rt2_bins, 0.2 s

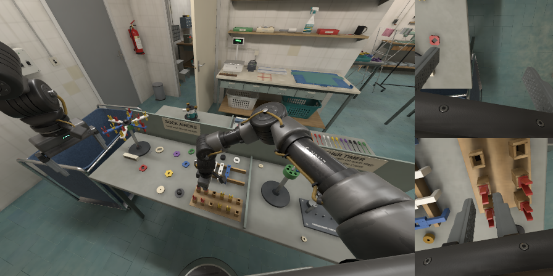R 481 -38 955, 0 0 -100, -92 39 0, 24. L 449 353 1270, 0 0 -100, -81 59 0, 110. Base. Camera 133 -9 1622, 72 -7 -69, -10 -99 0

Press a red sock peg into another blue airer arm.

0 128 128 124 128 128 128 199 128 128 128 128 128 128 0 128 128 128
